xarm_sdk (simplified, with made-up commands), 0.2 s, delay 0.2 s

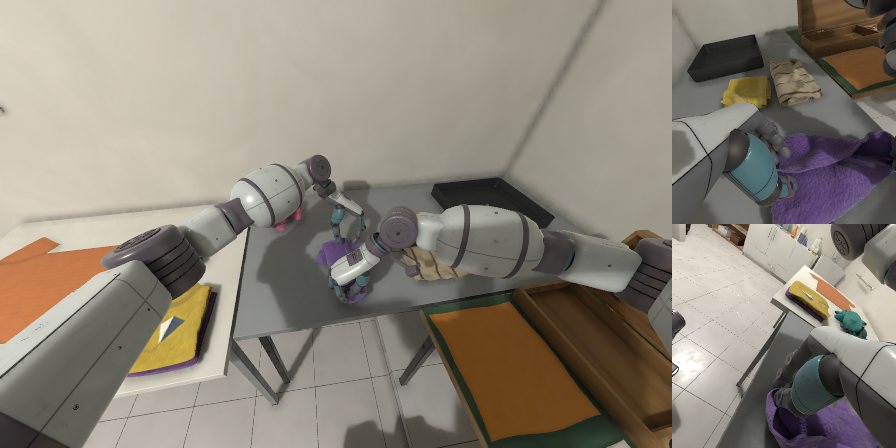R 538 -106 845, 0 0 -100, 0 100 0, 0, tips 22 48 153, 33 66 155, 7 64 154. L 734 -145 863, -37 12 -92, -4 99 14, 30, tips 21 -33 153, 30 -83 155, 6 -83 154. Base. Head -10 42. Camera 213 -15 1414, 73 -13 -67, -17 -98 0
right.set_servo_cartesian([538.5, -106.0, 845.1, 179.8, 0.2, 179.9])
right.set_gripper_position(0)
right.move_thumb(22.3, 48.3, 153.3)
right.move_index(32.6, 65.6, 154.9)
right.move_middle(6.6, 64.3, 153.7)
left.set_servo_cartesian([734.4, -144.8, 863.1, 171.3, -21.3, -174.8])
left.set_gripper_position(214)
left.move_thumb(21.3, -32.9, 153.0)
left.move_index(29.6, -83.4, 154.9)
left.move_middle(5.9, -83.1, 154.2)
base.move(0.0, 0.0, 0.0)
head.move(-10.0, 42.1)

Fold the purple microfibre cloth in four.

right.set_servo_cartesian([538.4, -106.0, 845.1, 179.8, 0.2, 179.9])
right.move_thumb(25.4, 83.7, 136.8)
right.move_index(28.2, 42.6, 144.0)
right.move_middle(7.0, 53.6, 147.9)
left.set_servo_cartesian([732.6, -146.0, 847.4, 171.3, -21.2, -174.8])
left.set_gripper_position(212)
left.move_thumb(21.6, -33.1, 153.0)
left.move_index(29.6, -83.7, 154.5)
left.move_middle(6.0, -83.3, 154.3)
base.move(-0.1, 0.0, 0.0)
head.move(-10.1, 42.1)
